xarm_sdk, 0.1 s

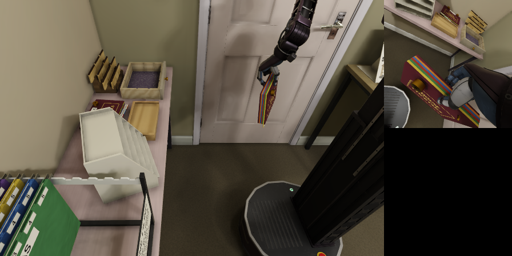R 244 -264 973, -26 14 -96, 84 -46 -30, 23, tips 12 16 105, 19 53 105, 5 52 105, -8 36 47, -18 35 43. Base. Camera 630 459 1466, -9 -70 -70, -100 9 3
arm.set_servo_cartesian([244.0, -263.7, 973.4, -162.8, 0.3, 61.3])
arm.set_gripper_position(247)
arm.move_thumb(12.5, 16.3, 104.7)
arm.move_index(19.2, 52.7, 105.3)
arm.move_middle(5.0, 52.1, 105.2)
arm.move_ring(-8.4, 35.9, 46.8)
arm.move_little(-18.2, 34.8, 42.6)
base.move(0.0, 0.0, 0.0)

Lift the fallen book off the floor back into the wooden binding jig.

arm.set_servo_cartesian([244.4, -264.2, 974.2, -162.7, 0.3, 61.3])
arm.set_gripper_position(86)
arm.move_thumb(19.3, 62.4, 81.6)
arm.move_index(15.9, 26.9, 91.6)
arm.move_middle(3.4, 28.9, 91.3)
arm.move_ring(-8.6, 36.1, 46.5)
arm.move_little(-17.7, 34.0, 43.3)
base.move(4.8, -3.8, 0.4)
